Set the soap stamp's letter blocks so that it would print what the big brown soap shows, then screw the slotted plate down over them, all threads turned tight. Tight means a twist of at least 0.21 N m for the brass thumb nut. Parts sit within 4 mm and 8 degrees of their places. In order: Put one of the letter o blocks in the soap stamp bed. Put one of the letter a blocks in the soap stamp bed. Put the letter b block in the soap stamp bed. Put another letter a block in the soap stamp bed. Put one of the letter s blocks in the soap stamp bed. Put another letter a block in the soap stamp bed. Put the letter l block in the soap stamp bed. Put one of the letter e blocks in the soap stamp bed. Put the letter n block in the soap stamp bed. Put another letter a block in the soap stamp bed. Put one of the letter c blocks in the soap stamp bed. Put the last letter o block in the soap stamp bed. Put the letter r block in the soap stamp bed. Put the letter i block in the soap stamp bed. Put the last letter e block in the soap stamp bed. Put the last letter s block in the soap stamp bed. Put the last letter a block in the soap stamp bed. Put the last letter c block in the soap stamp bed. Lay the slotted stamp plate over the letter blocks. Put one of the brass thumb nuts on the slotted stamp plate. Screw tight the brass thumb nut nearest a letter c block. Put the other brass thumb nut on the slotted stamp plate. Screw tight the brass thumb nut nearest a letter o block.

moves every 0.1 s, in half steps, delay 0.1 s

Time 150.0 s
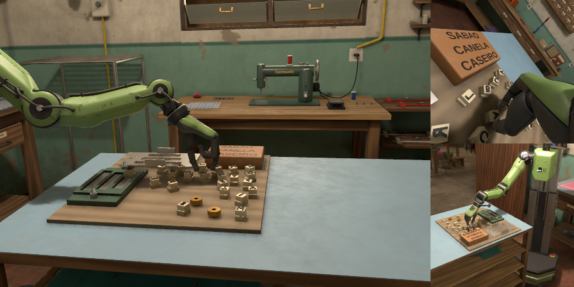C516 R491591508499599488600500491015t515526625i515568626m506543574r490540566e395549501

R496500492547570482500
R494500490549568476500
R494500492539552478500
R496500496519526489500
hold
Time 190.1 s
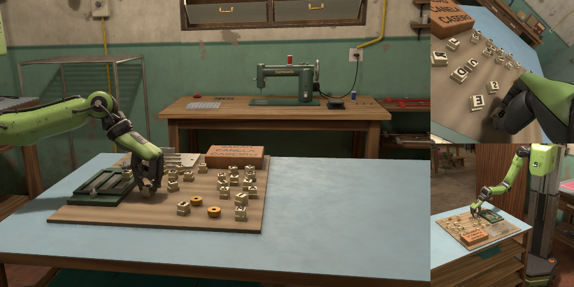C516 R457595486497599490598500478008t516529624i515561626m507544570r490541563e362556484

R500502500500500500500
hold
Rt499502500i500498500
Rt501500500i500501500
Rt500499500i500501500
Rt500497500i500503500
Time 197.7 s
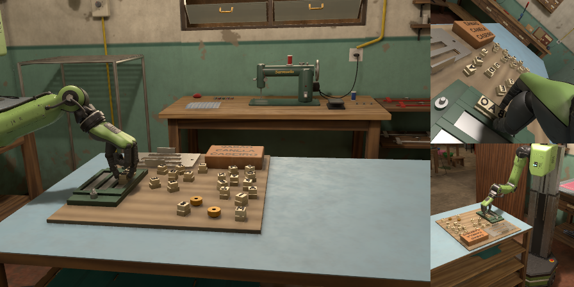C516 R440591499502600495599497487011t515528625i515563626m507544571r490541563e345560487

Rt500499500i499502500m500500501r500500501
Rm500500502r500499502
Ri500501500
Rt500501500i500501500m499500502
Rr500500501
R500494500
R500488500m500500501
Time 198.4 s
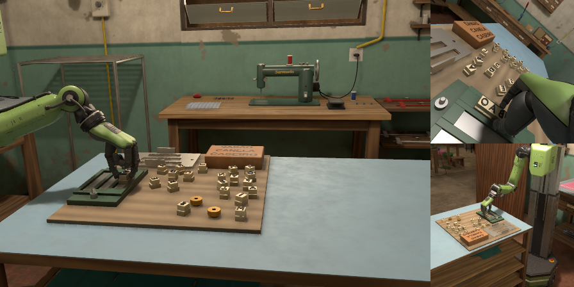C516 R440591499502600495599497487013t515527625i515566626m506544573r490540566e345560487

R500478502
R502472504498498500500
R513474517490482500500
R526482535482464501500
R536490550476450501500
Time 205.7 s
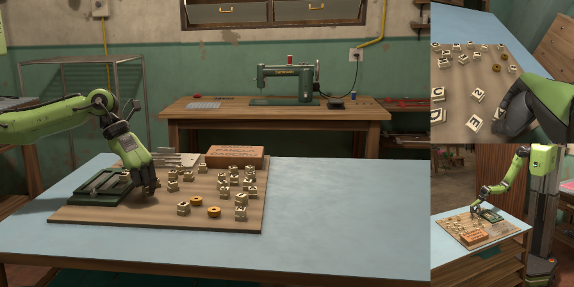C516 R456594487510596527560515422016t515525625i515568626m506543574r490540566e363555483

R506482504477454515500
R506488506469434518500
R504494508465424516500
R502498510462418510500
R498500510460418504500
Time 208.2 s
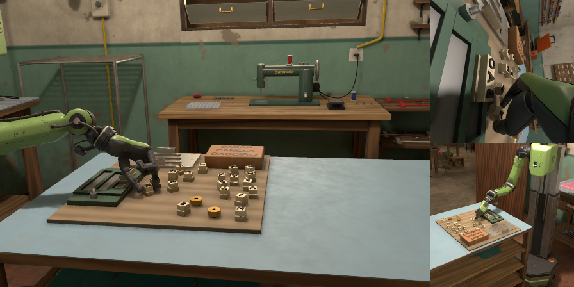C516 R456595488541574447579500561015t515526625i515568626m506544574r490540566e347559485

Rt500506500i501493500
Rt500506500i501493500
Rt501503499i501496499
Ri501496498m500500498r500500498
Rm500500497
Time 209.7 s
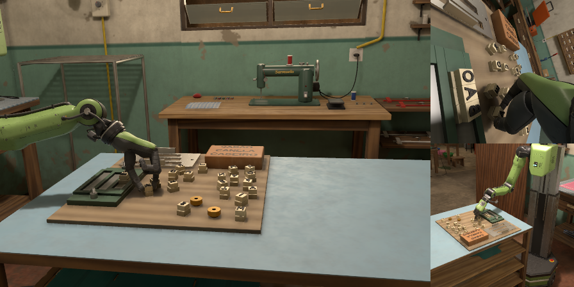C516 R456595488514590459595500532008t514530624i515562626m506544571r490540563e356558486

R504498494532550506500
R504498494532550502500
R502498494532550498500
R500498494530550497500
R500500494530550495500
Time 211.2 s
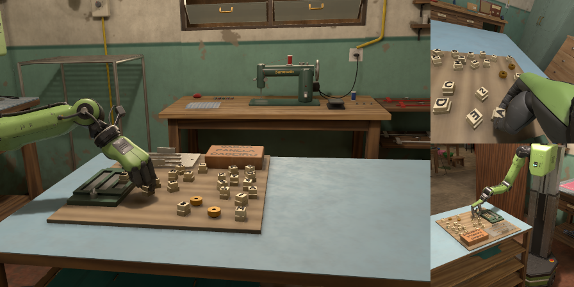C516 R456595487521595523575500434008t515530624i515562626m506544571r490540563e354556480

Rt500501500i500499500
Rt500499500i500501500
Rt500498500i500502500
Rt500496500i500503500
Rt500495500i500504500
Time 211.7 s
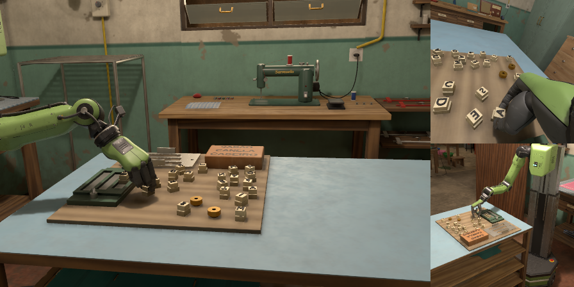C516 R456595487521595523575500434010t515529624i515563626m506544571r490540563e354556480

Rt500498500i499504500m500500501r500500501
Rm500500502r500500502
Ri500501500r500500503
Rm500500502
hold
Rm500500502
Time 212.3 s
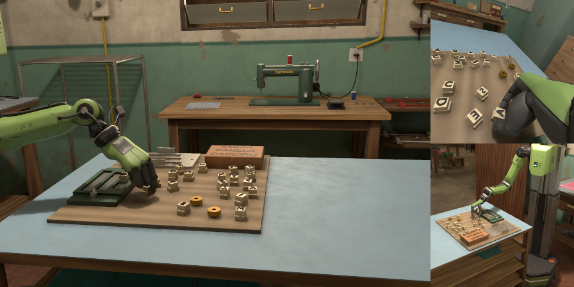C516 R456595487521595523575500434015t515526624i515568626m507544574r490540566e354556480

hold
R500492500
R500486500498498502500
R502480502486486509500
R504478506475472517500
R506484508465454522500
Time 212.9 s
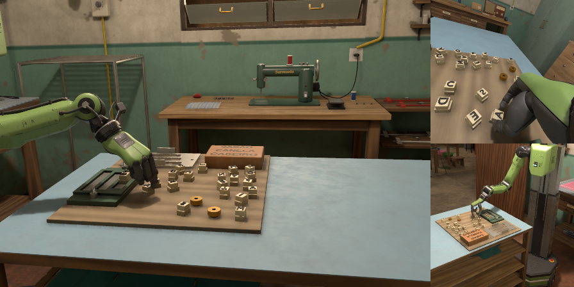C516 R456592487513598516581499442015t515526624i515568626m507544574r490540566e357556481

R506492508457440522500
R504498508455434518500
R500500510457432514500
R498500510456430506500
R496500508454430500500
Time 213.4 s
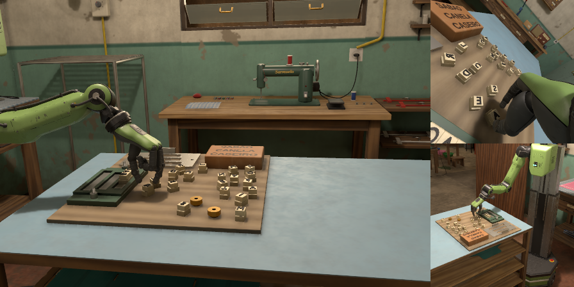C516 R456590488501598478600499498015t515526624i515568626m507544574r490540566e361556485

R494502508454432494500
R494502508455438490500
R494504504472460493500
hold
hold
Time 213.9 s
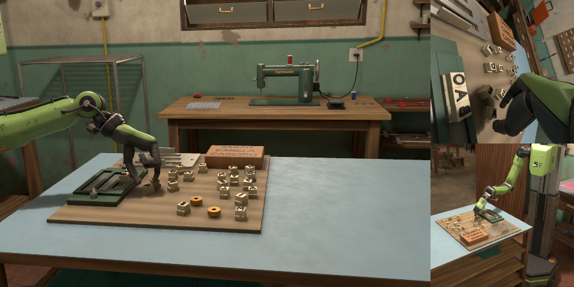C516 R456591488520587454592500540015t515526624i515568626m507544574r490540566e354558485

R500500502500500500500
hold
R498500500498498498500
R498502500488484493500
R496506502477468487500
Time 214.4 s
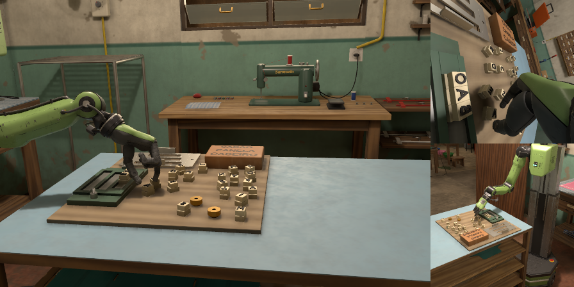C516 R456591488524584452590500545015t515526624i515568626m507544574r490540566e353558485

R494510504471462481500
R492514504471464479500
R494520502481476485500
R498524500492488494500
R500516502498496498500
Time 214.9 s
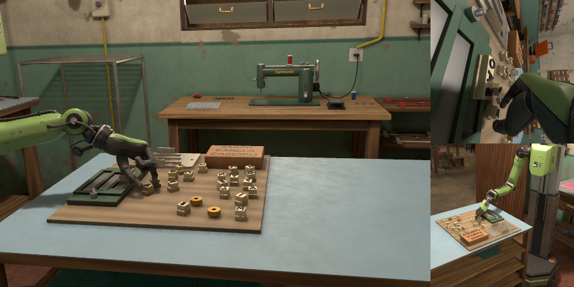C516 R456594488547570446575500566015t515526624i515568626m507544574r490540566e344559484

hold
hold
R500500500
Rt500505500i500495500
R500500500i500494500
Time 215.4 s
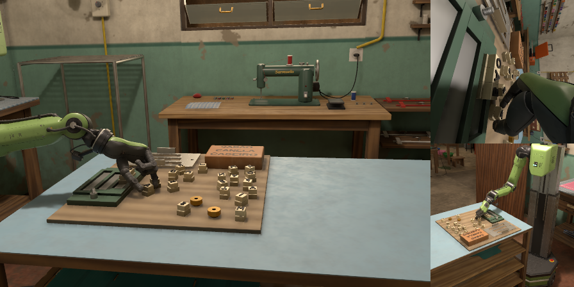C516 R456595488548569446575500566014t515527624i515567626m507544574r490540566e344559484

Rt500505500i500493500
Rt500505500i500493500
Rt501503499i501495498m500500499
Ri501496498m500500498r500500498
Rt500502499m500500497
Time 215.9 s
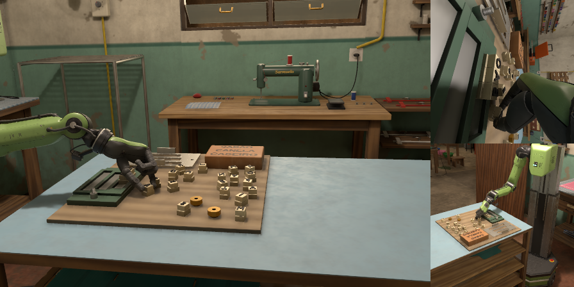C516 R456595488548569446575499566009t515529625i516562626m507544574r490540565e344559484

Ri500497499m500500497r500500498
hold
hold
R504498500515516511500
R508498498529534523500
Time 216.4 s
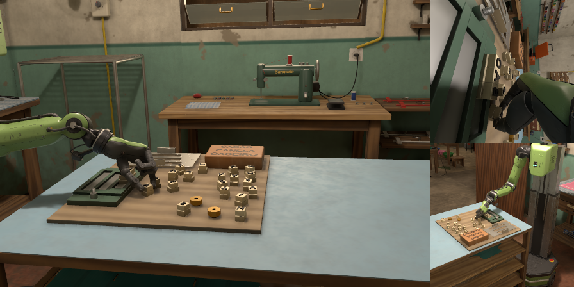C516 R456595488543573447578499563009t515529624i515562625m507544571r490540563e346559485

R510496498535544524500
R508496498535546520500
R506496496535548514500
R506498496535550512500
R506498494534550508500
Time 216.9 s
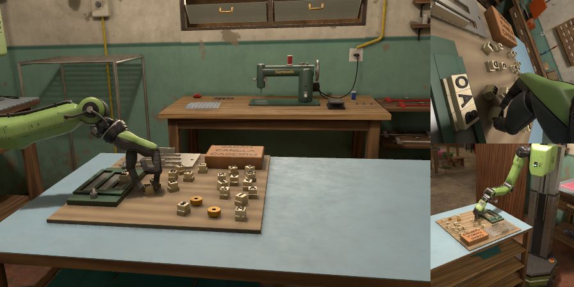C516 R456595488510593463597500524009t514529624i515562625m507544571r490540563e357558486

R504498494534550504500
R502500494532552500500
R502500494532552498500
R500500492532552494500
R500500492532552492500
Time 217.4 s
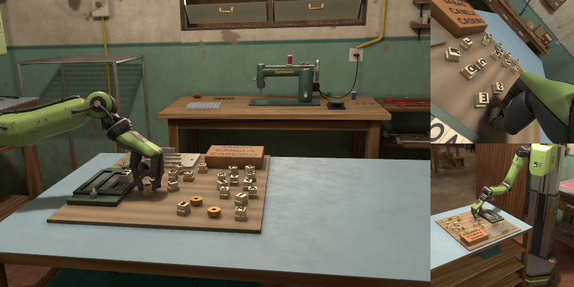C516 R457595488499600492597500477009t514529624i515562625m507544571r490540563e361556485

R498500494533550488500
R496500494531546486500
R498500496520530491500t501504499i500498499r500501499
R500500498
hold
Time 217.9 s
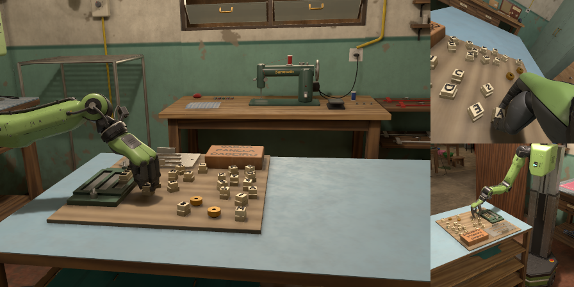C516 R456595487507599512585500447009t515530624i515562625m507544571r490541563e359556482

hold
Rt500502500i500498500
Rt500501500i500499500
Rt500499500i500501500
Rt500498500i500502500
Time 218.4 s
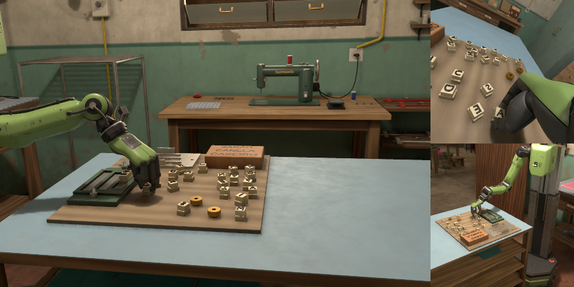C516 R456595487507599512585500448009t515529625i515563625m507544571r490541562e359556482

Rt500497500i500504500
hold
Rm500500501r500500501
Ri499502500m500500502r500499502
Rr500499503
Ri500501500m500500502
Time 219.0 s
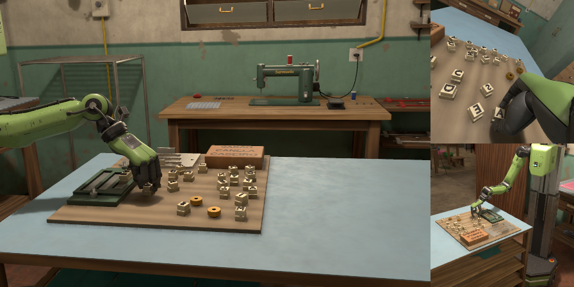C516 R456595487507599512585500448015t515526625i515567625m507544573r490540565e359556482

hold
R500494500
R500486500498498500500
R500480502494494502500
R500478502488486505500
R502484504480472509500
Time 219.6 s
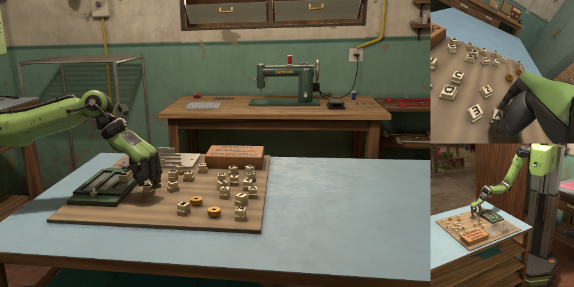C516 R456592487506599509587500450015t515526625i515568625m507544574r490540566e360556482

R502492506477464511500
R502498506482474509500
hold
R500500500
hold
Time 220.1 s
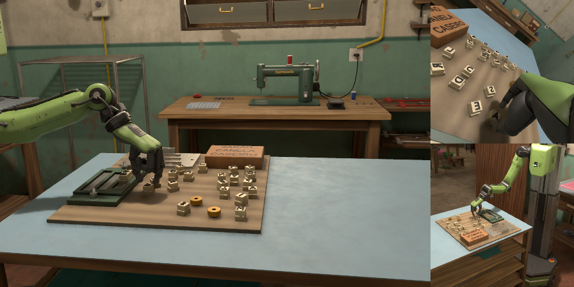C516 R457591488499600496595500469015t515526625i515568625m507544574r490540566e362556484

R500502500
R500516502504504498500
R498528502506506498500
R498522502506504498500
hold
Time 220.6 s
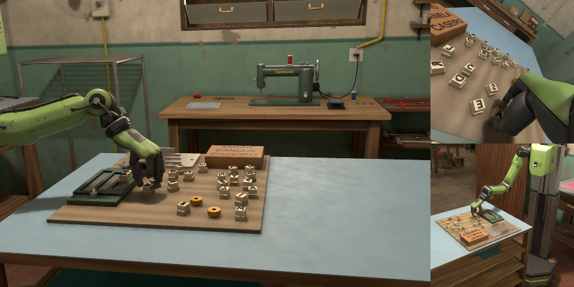C516 R456595488500600499594500466015t515526625i515568625m507544574r490540566e361556484

hold
R500500500500500500500
Rt500505500i500496500
Rt500506500i500495500
Ri500495500
Rt500505500i500495500
Rt500502499i500497499
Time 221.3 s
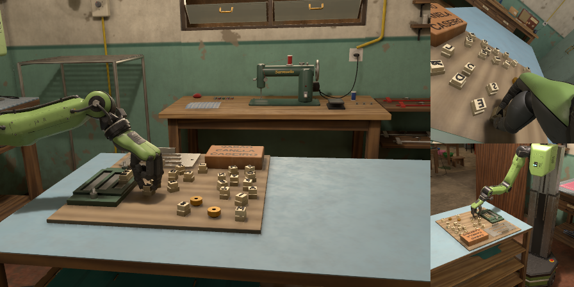C516 R456595488500600500594500466008t515531625i515563626m507544574r490540566e361556484

Rt500503499m500500499r500500499
Rm500500498r500500498
Rm500500497
Rr500500498
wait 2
R500476500500502500500
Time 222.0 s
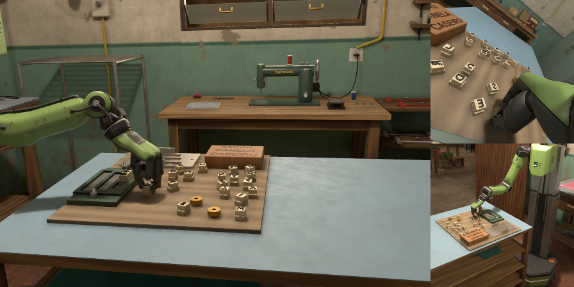C516 R456595488500600500594500466008t515531624i515563625m507544571r490540563e361556484

R496452502500504500500
R478438507498500496500
R455444514496492492500
R433466521491480488500
R423488524491474486500
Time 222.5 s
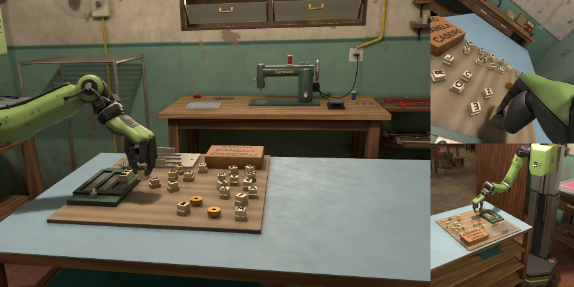C516 R450583490505600497595495468008t515531624i515563625m507544571r490540563e353557480

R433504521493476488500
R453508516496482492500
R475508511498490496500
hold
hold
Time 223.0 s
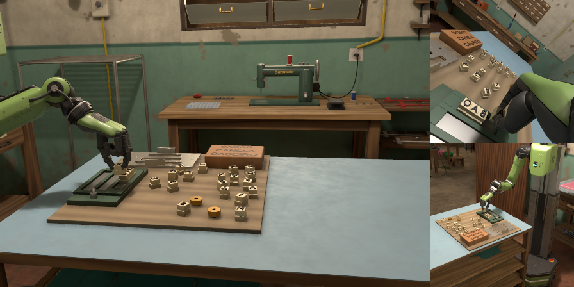C516 R438583494513599494598486485008t515531624i515563625m507544571r490540563e339557477

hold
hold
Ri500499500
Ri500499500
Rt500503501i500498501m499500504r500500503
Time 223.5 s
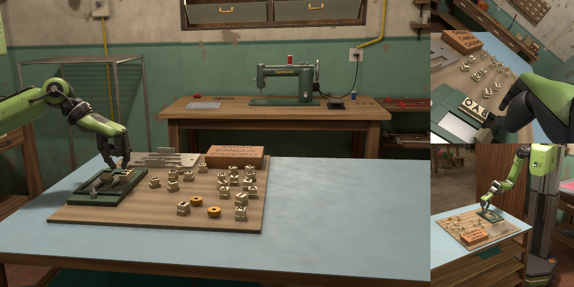C516 R438583494513599494598486485004t515534624i516561625m507544571r490540563e339557477

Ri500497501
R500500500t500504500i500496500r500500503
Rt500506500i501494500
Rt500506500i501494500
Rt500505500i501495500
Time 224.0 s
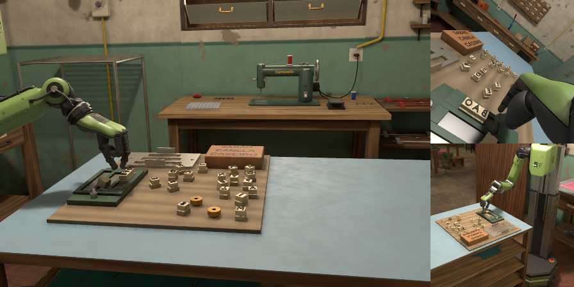C516 R438583494513599494598486485000t515539625i516556626m506544574r490540566e339557477

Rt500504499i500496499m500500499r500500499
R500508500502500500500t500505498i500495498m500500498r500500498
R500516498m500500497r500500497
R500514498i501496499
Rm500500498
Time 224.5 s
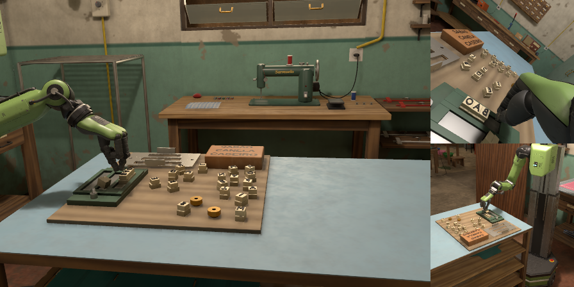C516 R438585494513599495598486484000t515542624i516553626m506544572r490540564e338557477

hold
R498500500500502502500
R486500499509520516500t501499500i500500499
R474502499515540529500t500490500i499509500m500500502r500500502
R470504499520550533500t500484500i498516500m500500503r500500503
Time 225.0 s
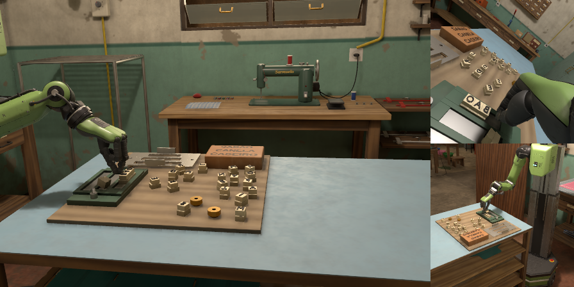C516 R435586493506600498596494474000t515541624i517554626m506544571r490540563e342558479

R472508499519550529500t500485500m500500503
R482506499511534518500t500490500i499509500
hold
hold
R500500500500500500500
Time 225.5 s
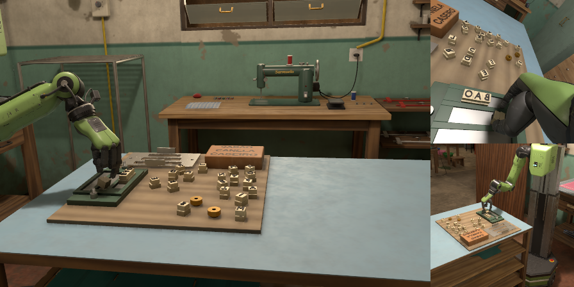C516 R430587494490599510584514448018t515524624i515569626m506544574r490540566e346558481

hold
hold
R500512500500498500500
R500524500
R500528500500496500500
R500522500500496498500
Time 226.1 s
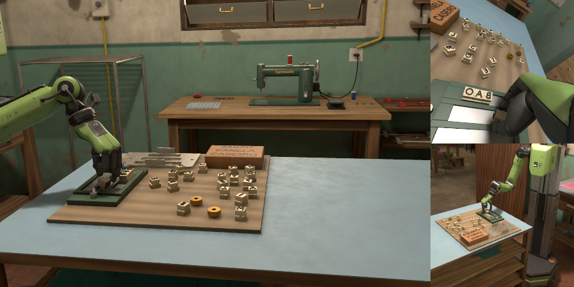C516 R430591494489599510585514450018t515524624i515569626m506544574r490540566e345558482

R500514500
hold
Ri500501500
R498504500500500502500
Ri500502500
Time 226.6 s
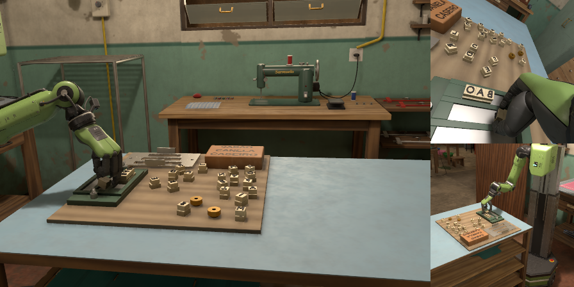C516 R430592493490599510586513450018t515524624i515569625m506544574r490540566e344558482

hold
Rt500505500i500496500
hold
Rt500505500
Rt500505500i500494500
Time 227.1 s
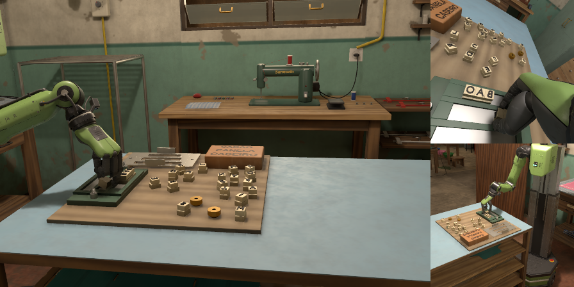C516 R430592493490599510586513451013t515528624i515568626m506544574r490540566e344558482

Rt500504500i500494500
Rt500504500i500493500
Rt500499500i501491499
Ri501490499
Ri501490499
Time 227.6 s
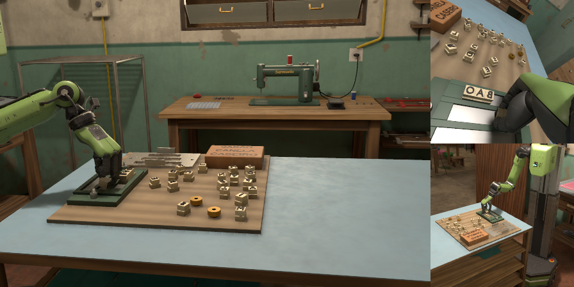C516 R430592493491599510586513451009t515529625i515562626m506544574r490540566e344558481

Rt500504499i500496499
Rt501509498i501495498m500500498r500500498
Rm500500497r500500497
Rt501507498
Rm500500497r500500497
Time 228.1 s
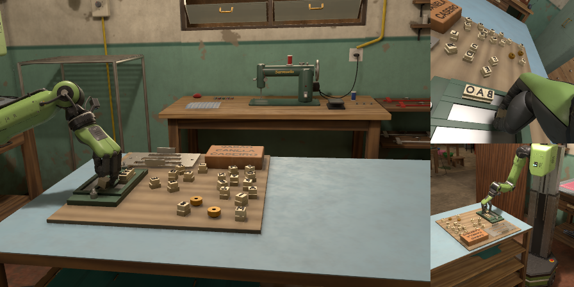C516 R430592493490599510586513450008t515530624i516561626m506544572r490540563e344558482

hold
hold
R500480500500504502500
R508458496500510500500t500506499m500499498r500501499
R539458476500518494500
